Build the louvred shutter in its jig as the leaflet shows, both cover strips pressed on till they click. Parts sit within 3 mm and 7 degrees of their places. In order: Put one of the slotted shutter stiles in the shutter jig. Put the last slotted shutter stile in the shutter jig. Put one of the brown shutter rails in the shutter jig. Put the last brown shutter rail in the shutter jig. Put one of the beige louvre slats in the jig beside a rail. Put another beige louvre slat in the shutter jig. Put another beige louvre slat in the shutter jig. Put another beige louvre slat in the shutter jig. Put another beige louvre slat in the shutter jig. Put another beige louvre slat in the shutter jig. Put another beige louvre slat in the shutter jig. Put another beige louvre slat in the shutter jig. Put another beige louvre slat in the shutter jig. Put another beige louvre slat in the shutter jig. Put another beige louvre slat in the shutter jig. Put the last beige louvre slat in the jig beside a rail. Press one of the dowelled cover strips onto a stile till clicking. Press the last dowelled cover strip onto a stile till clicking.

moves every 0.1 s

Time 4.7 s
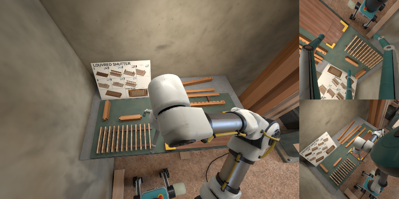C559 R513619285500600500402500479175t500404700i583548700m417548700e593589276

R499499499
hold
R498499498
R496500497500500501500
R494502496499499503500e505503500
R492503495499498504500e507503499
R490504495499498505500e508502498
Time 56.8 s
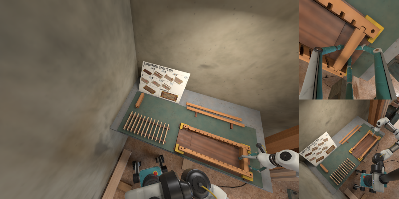C560 R675714254497600502594503467036t500473700i519513699m480513700e638650171

R501497499i501500500
R501488500t500499500i501500500m498500499
R501478500t500498500i502500500m498500500e505490508
R501465500t500495500i506502500m494502500e506485510
R496457503t500492499i512504500m489505500
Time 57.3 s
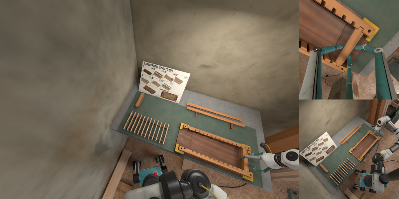C560 R674705254497600502594503467045t500469700i523515699m476515699e638648171

R477464516i512504500m489505500
R455477530t500497499i506502500m495503500
R438491541i501500500e516490526
R431498545m501499500e520493534
R429501545m501499500e524493542
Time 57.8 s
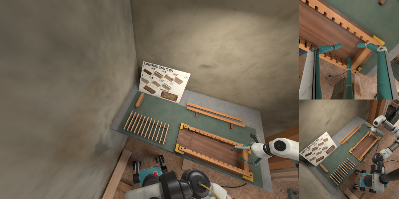C560 R654697268498600501594503467059t500464699i531518699m469518699e642643176

R429501545500501500500i499500500e527491551
R429502545e529491561
R428502545e529492572
R428502546e529495583
R428502546e526497595
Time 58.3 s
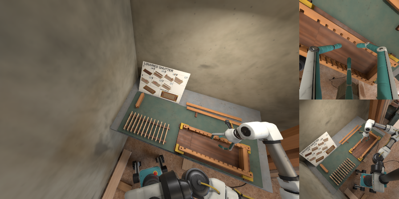C560 R624697288499600501594502466058t500464699i531518699m469518699e651641195

R429502545e522503605
R429502545e516510614
R429502545
R428501546500501500500
R428501545
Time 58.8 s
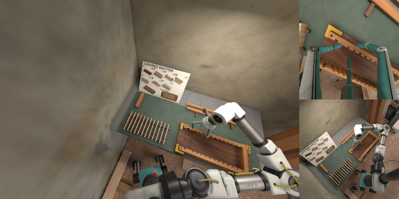C560 R594697307499600501594501466058t500464699i531518699m469518699e657644232

R428501545
R429502545
R429501545e446526621
R428501546
R428501545501501500500e432506600
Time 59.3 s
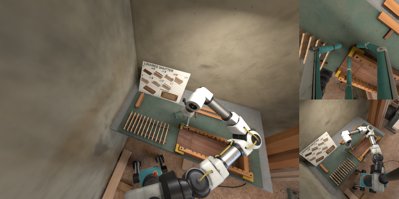C560 R564697325499600500594501465058t500464699i531518699m469518699e645653276

R427501545e430494588
R428501545e428483577
R429500545e424480569
R429501546501500500500e419484563
R430501546
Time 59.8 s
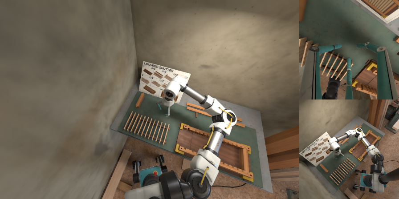C560 R534697345500600500593500464058t500464699i531518699m469518699e621648304

R429501546
R429501545
R429500545501501500500
R429501545
R430503544
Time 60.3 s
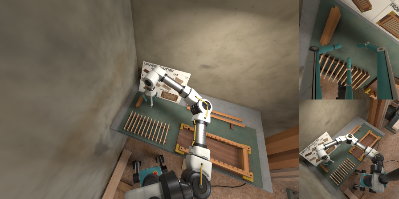C560 R505697364500600499593499464058t500464699i531518699m469518699e590645319

R437510539
R447518533
R465525522
R482526513
R495520505
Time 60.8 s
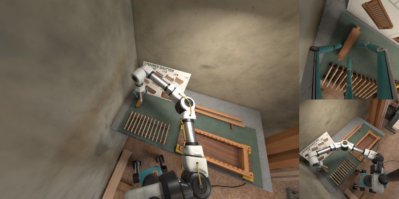C560 R488704375501600499593499463058t500464699i531518699m469518699e566645323

R501513501
R502508499
hold
hold
hold
R501501498
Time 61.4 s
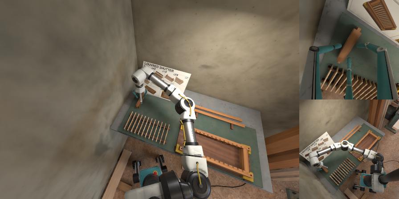C560 R487707376500600500593500463058t500464699i531518699m469518699e566647323

hold
hold
R502507497
R502513496500501500500
R503521496
R502524497
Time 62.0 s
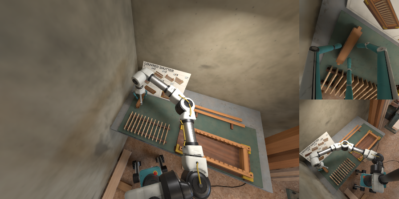C560 R487711375500600500593500463058t500464699i531518699m469518699e567649323

R501524497
R501521498
R501514498
hold
hold
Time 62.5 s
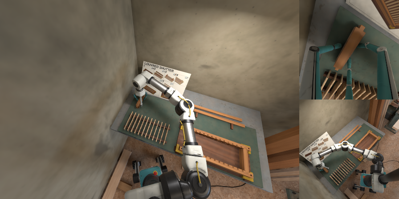C560 R487718375500600500593500463058t500464699i531518699m469518699e567652323

hold
hold
Rt500513500i488493500m512493500
hold
Rt500511500
Rt500507500i496497500m505497500
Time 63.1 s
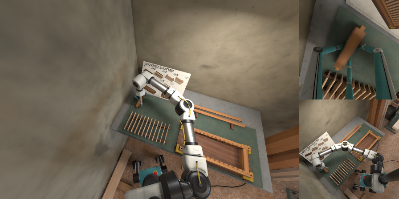C560 R487718375500600500593500463037t500474700i520513700m480514700e567653323

Rt500511499i496495499m505495499
Rt500515498i495493498m507493498
Rt500517497i494491498m507490498
Rt500519495i493489497m507488497
Rt500520494i492487497m507485496
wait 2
R502491499
R502480499
R502465498
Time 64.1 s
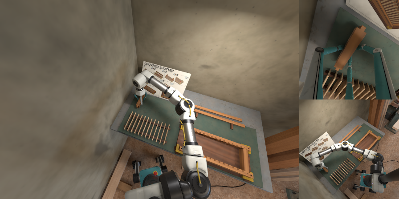C560 R488714375500600500593500463035t500476701i520513700m481513700e567651323

R503454495
R512450487500498500500
R524453477499497500500
R540466464499495500500
R551479454499494501500
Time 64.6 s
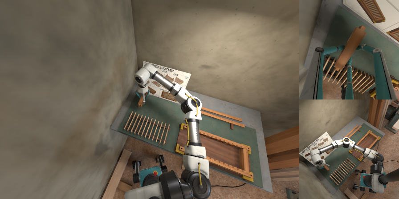C560 R496696367500600500594500466035t500476701i520513700m481513700e575643322

R559490448500492500500e550495490
R561494445499492500500e552493486
R561495444499492500500
R561496443498492500500
R561497443498492500500
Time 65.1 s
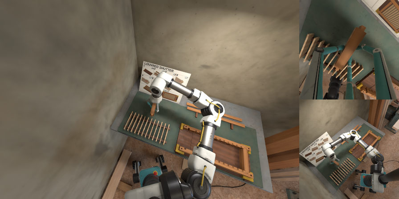C560 R519694345500600501597501477035t500476701i520513700m481513700e604642314

R561497444498492500500
R557496448499493500500
R551497454499494500500
R539498464499495499500
R528499474499496499500
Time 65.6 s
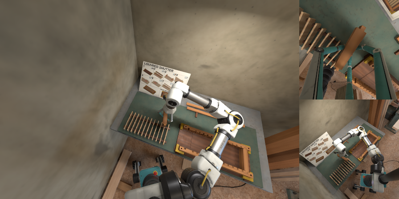C560 R539692327500600501599500486035t500476701i520513700m481513700e625644299

R517500485
R509500493499499500500
hold
hold
hold
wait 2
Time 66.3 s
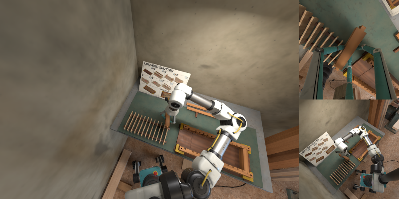C560 R542692324500600500599500487035t500476701i520513700m481513700e629645296

R501500499
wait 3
R502501499e485495512
Re486492510
Re486489509
Re486488508
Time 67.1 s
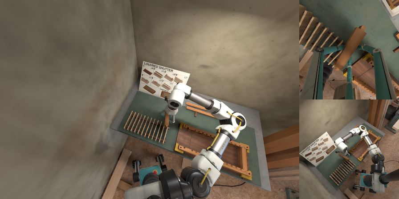C560 R541694326500600500599500487035t500476701i520513700m481513700e628645298

Re485486507
Re485483506
Re485482506
Re485482507
Re485483508
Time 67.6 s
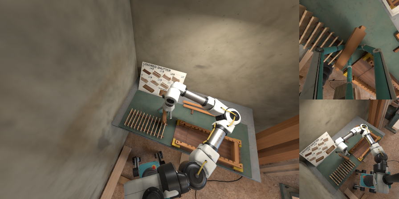C560 R539705337500600500599500487035t500476701i520513700m481513700e627649306

R502501499e484485509
R502499499e484486509
Re483489511
hold
hold
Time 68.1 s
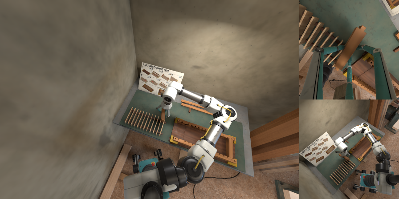C560 R538713344500600500599500487035t500476701i520513700m481513700e626651311

hold
hold
hold
B499500498
B494501486
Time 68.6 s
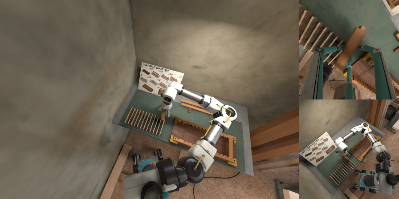C560 R538713344500600500599500487035t500476701i520513700m481513700e626651311

B487503469
B480505453
B476505445
B477504447
B481505457
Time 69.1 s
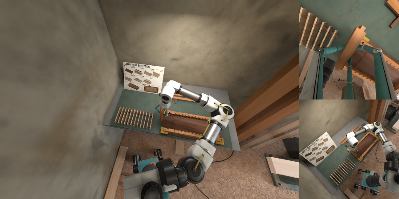C559 R529713349499600500599501487035t500476701i520513700m481513700e610650322

B488505472
hold
hold
hold
hold
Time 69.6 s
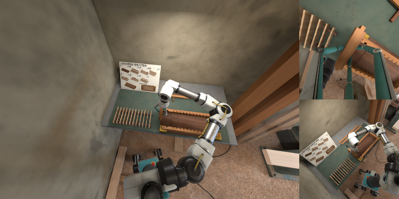C559 R530713349500600500599500487035t500476701i520513700m481513700e613650320

hold
hold
hold
hold
R505499495
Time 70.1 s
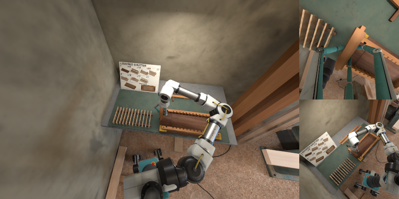C559 R530713349500600500599500487035t500476701i520513700m481513700e612650320

R511501490499500501500
R521503484498500502500
R528504478498500502500
R531508477498500502500
R529511478498500502500
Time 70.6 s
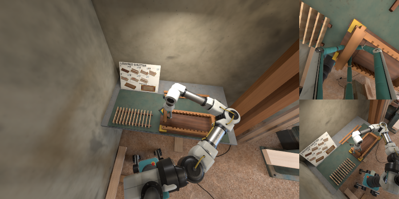C559 R539715342497600498599502487035t500476701i520513700m481513700e621652312

R520513483498500502500
R512514489
R504510495
R501507498
R499503499
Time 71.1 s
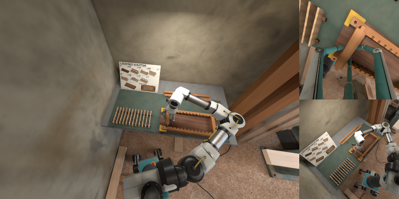C559 R543720339496600496599504487035t500476701i520513700m481513700e626654305

R499501499
R499500499
hold
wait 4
R498497498
R497497498
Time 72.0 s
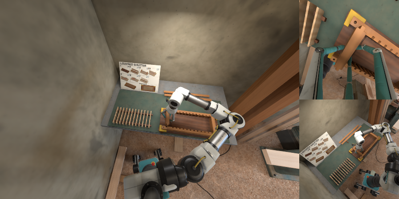C559 R543721339496600496599503487035t500476701i520513700m481513700e626654305

hold
hold
R499498499
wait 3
R499500497500501498500
R500501496500502497500
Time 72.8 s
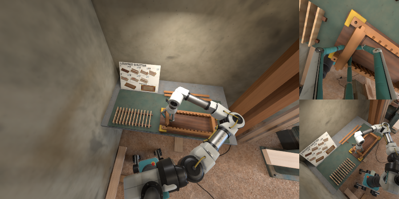C559 R543721339496600496599503487035t500476701i520513700m481513700e626654306

R499502497
R499502498
R499503498
R500504499
R500503500
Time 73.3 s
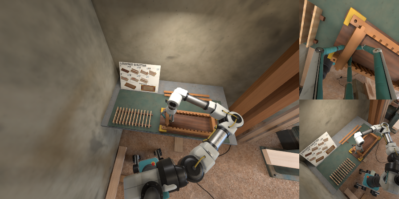C559 R543722338498600496599501486035t500476701i520513700m481513700e625654306

R500501501501500499500
R499501499504500499500
R498502497506500499500
R499502497
R499502497
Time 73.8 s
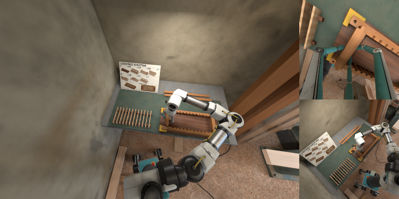C559 R543724339499600501599501486035t500476701i519513700m480513700e626655306

R499502498
R499502498
R499501498
R498500499
R499500499
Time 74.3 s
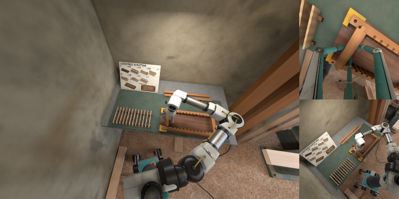C559 R543725339499600501599501486035t500476701i519513700m480513700e626655306

R500500499
R500500499
R499500499
R499500499
R499501499
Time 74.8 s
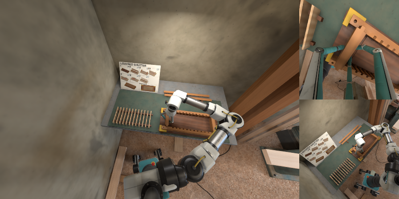C559 R543726339499600501599501486035t500476701i519513700m481513700e626655306

hold
R499499498
hold
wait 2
R499502499
R499506499
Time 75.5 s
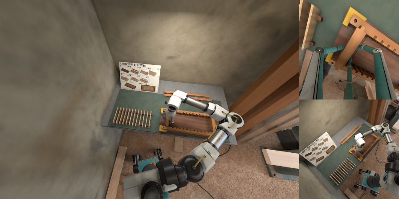C559 R543726339499600501599501486035t500476701i519513700m481513700e626655306

R499509499
R499510499
R499510499
R499510499
R499510499
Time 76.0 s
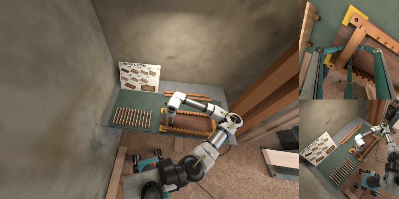C559 R543731339499600501599501486035t500476701i519513700m481513700e626657306

R500509499
R500506499
hold
R499500499
hold
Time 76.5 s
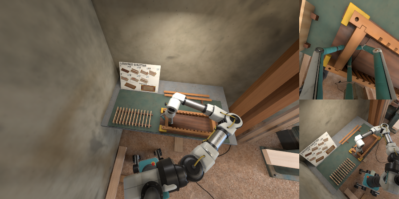C559 R543734339499600501599501486035t500476701i519513700m481513700e626658305

hold
Rt500501500i500499500m500499500
R499497499t500499500i500499500m500499500
R499496499i501500500m499500500
R499493499t500500499i501500500m499500500
R499486499t500499500i502501500m498501500
R499476499t500498500i503501500m497501500e502490498
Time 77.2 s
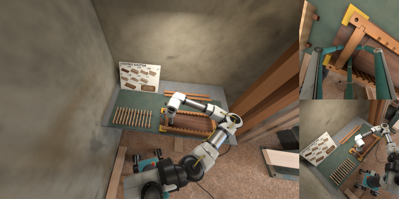C559 R543731339499600501599501486040t500473701i521515701m478515700e626657305

R498463499t500493499i508503499m492503499
R494454499t500493499m492503499
R471461501500500499500t500496499i505501499m495501499
R446474504m499500500
R425488507499500498500e437495559
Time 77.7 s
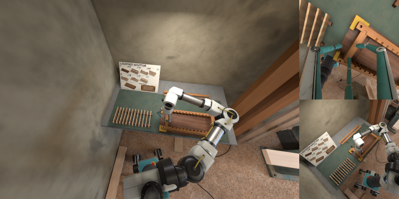C559 R533717340500600501599500486054t500466700i529517699m471517699e620653313

R416494508t500501500
R414497507500500498500
R413498507500500498500
R414499507
R414499508500500499500
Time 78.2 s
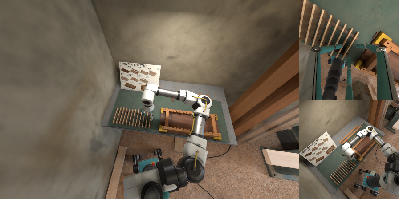C559 R499716343503600500599497486053t500467700i529517699m471517700e588651335

R414499507500500499500
R414499507500500499500
R414499507501500499500e415495510
R414499507501500499500e415494503
R414499507501500499500
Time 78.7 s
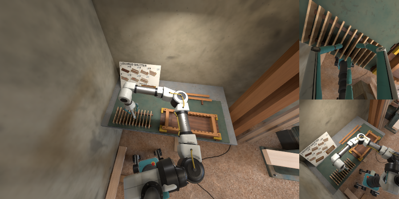C559 R464717347506600499599494486053t500467700i529517699m471517700e552650342

R414499507500500499500
R414500507
R416501507501500499500
R424508506501500499500
R436516505
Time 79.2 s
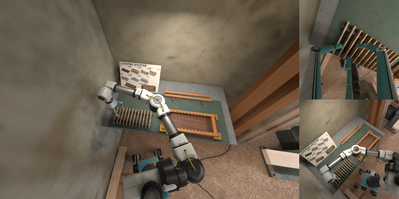C559 R431718351509600498598491485053t500467700i529517699m471517700e515649335

R456522504
R476524503
R491518501
R498512500
hold
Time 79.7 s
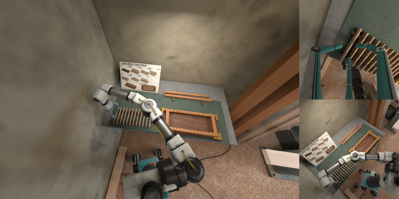C559 R423726352509600499599491485053t500467700i529517699m471517700e503653328

R500502499
hold
R500500499
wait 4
R501500499
hold
hold
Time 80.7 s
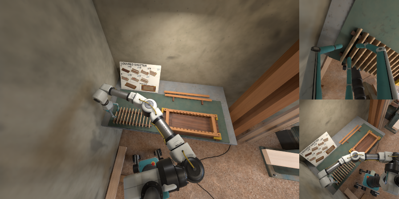C559 R423727352508600499599492485053t500467700i529517699m471517700e503653329

hold
R502506497
R503512497
R503518497
R502519498
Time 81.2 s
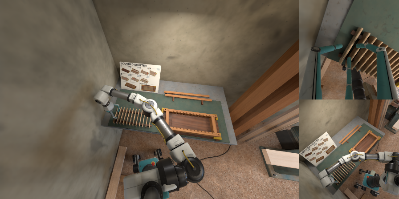C559 R423731352508600499599492485053t500467700i529517699m471517700e504655329

R501513498
hold
R500502499
hold
hold
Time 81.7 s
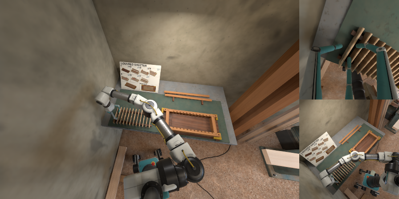C559 R424734352508600499599491485053t500467700i529517699m471517700e504657329

hold
Rt500512501i488493500m511493500
hold
Rt500512500
Rt500514499i497498500
Rt500515498
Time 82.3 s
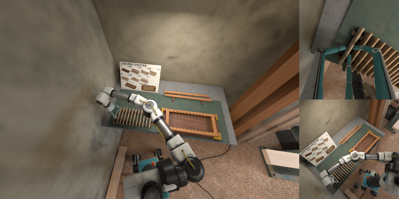C559 R424734352508600499599492485025t500483700i517510699m482510700e504657329

Rt500513498
hold
Rt500507499m501499500
Rt500509498
Rt500511497i500498499m502497499
